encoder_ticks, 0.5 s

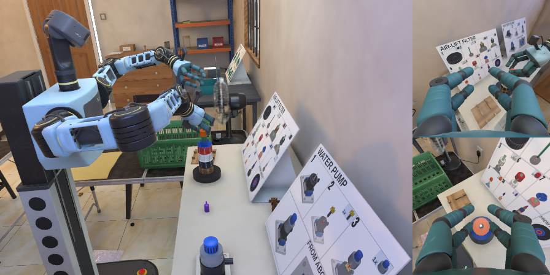R joints 103 34 -97 114 74 -49 130, 492 48 1008, 44 54 -72, 77 -64 0, 21, tips 19 -19 131, 19 18 131, -19 20 131, -19 -20 131. L joints 50 97 -34 122 -54 40 -115, 489 250 1137, 64 -64 -41, -71 -71 0, 26, tips 18 21 131, 19 -21 131, -19 -21 131, -19 21 131. Torso joints 642. Base. Camera 450 -1060 1451, 4 91 -40, 100 -7 -7
3224,2431,944,3345,2886,1493,3528,21,19,-19,131,19,18,131,-19,20,131,-19,-20,131,2622,3150,1666,3438,1437,2500,737,26,18,21,131,19,-21,131,-19,-21,131,-19,21,131,642,0,0,2048

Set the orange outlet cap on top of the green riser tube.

3222,2420,942,3332,2904,1482,3516,34,19,-25,131,19,25,131,-19,9,125,-19,-9,125,2622,3150,1667,3438,1437,2500,737,26,18,21,131,19,-20,131,-19,-21,132,-19,21,132,642,0,0,2048
